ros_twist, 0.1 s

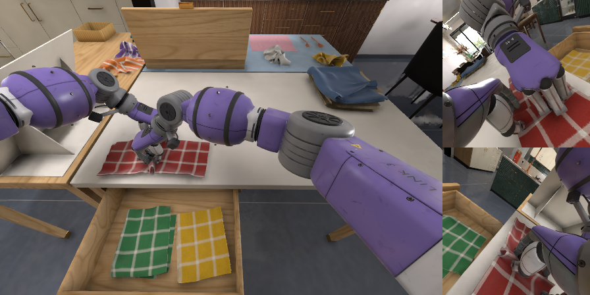R 492 208 815, 1 1 -100, 0 100 1, 2, tips 15 42 122, 20 59 124, 4 60 124, -12 56 122. L 577 205 819, 0 -4 -100, -1 100 -4, 29, tips 15 -25 124, 21 -69 125, 4 -69 125, -12 -69 122. Base. Head 0 50. Camera 179 0 1251, 64 0 -77, 0 -100 0

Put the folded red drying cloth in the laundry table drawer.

right_twist: {linear: {x: 0.000, y: 0.000, z: 0.000}, angular: {x: 0.00, y: 0.00, z: 0.00}}
right_gripper: {position: 0.000}
right_thumb: {thumb_x: 0.000, thumb_y: 0.000, thumb_z: 0.000}
right_index: {index_x: 0.000, index_y: 0.000, index_z: 0.000}
right_middle: {middle_x: 0.000, middle_y: 0.000, middle_z: 0.000}
right_ring: {ring_x: 0.000, ring_y: 0.000, ring_z: 0.000}
left_twist: {linear: {x: 0.000, y: 0.000, z: -0.025}, angular: {x: 0.00, y: 0.00, z: 0.00}}
left_gripper: {position: 0.029}
left_thumb: {thumb_x: 0.000, thumb_y: 0.000, thumb_z: 0.000}
left_index: {index_x: 0.000, index_y: 0.000, index_z: 0.000}
left_middle: {middle_x: 0.000, middle_y: 0.000, middle_z: 0.000}
left_ring: {ring_x: 0.000, ring_y: 0.010, ring_z: 0.000}
cmd_vel: {linear: {x: 0.000, y: 0.000}, angular: {z: 0.00}}
head: {pan: 0.00, tilt: 0.00}
